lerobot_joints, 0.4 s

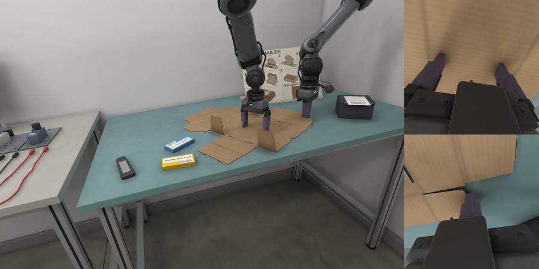R joints 36 39 -96 90 -43 -39 126, 271 -204 21, 0 -1 -100, 0 -100 1, 0. L joints 53 0 -117 54 -48 -16 58, 384 16 15, 0 0 -100, -100 -1 0, 94. Torso joints 658. Base. Camera -117 733 408, 69 -58 -43, -68 -73 -10
{"right_j1.pos": 36.3, "right_j2.pos": 39.4, "right_j3.pos": -96.5, "right_j4.pos": 90.2, "right_j5.pos": -43.2, "right_j6.pos": -39.4, "right_j7.pos": 126.1, "right_grip.pos": 0, "left_j1.pos": 53.5, "left_j2.pos": 0.0, "left_j3.pos": -116.5, "left_j4.pos": 54.4, "left_j5.pos": -48.5, "left_j6.pos": -15.9, "left_j7.pos": 57.8, "left_grip.pos": 100, "t1.pos": 657.8, "forward.pos": 0.0, "left.pos": 0.0, "turn_left.pos": 0.0}

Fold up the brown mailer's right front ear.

{"right_j1.pos": 38.7, "right_j2.pos": 39.7, "right_j3.pos": -95.2, "right_j4.pos": 97.4, "right_j5.pos": -50.4, "right_j6.pos": -41.8, "right_j7.pos": 133.7, "right_grip.pos": 0, "left_j1.pos": 52.6, "left_j2.pos": -0.2, "left_j3.pos": -117.1, "left_j4.pos": 53.1, "left_j5.pos": -47.5, "left_j6.pos": -15.6, "left_j7.pos": 57.2, "left_grip.pos": 100, "t1.pos": 656.2, "forward.pos": 0.0, "left.pos": 0.1, "turn_left.pos": 0.0}
